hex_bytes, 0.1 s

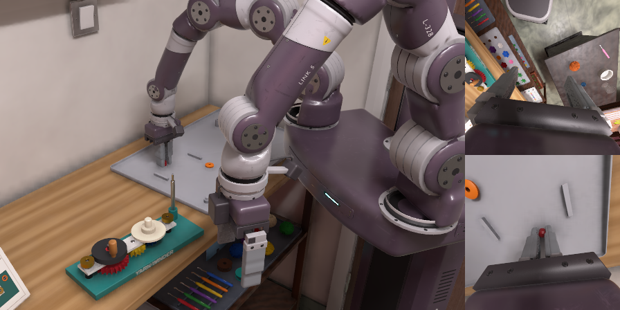R -164 723 1256, 0 100 0, -70 0 -72, 15. L 33 510 600, 0 100 0, 36 0 -93, 94. Base. Camera 743, 2 48 87, 100 -5 0

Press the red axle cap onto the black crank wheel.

800800800800800800FEE800800800800800800000800800800
